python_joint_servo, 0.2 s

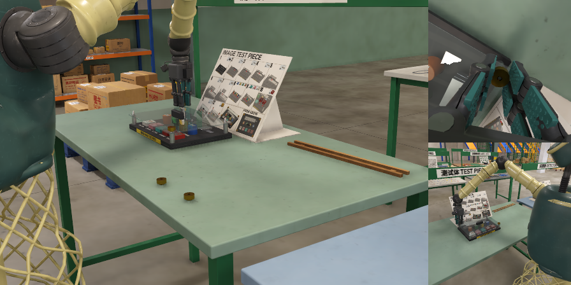R joints 121 14 31 89 -46 -48 -32, 826 -101 79, 1 1 -100, 96 -29 0, 21. Torso joints 680. Base. Camera -847 -1113 466, 85 45 -27, 46 -89 -3
arm.servo_j([2.108, 0.241, 0.533, 1.546, -0.808, -0.833, -0.566])
arm.gripper.move(0.021)
torso.move(0.680)
base.move(0.000, 0.000, 0.000)

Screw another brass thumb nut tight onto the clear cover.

arm.servo_j([2.138, 0.173, 0.448, 1.541, -0.690, -0.791, -0.156])
arm.gripper.move(0.000)
torso.move(0.681)
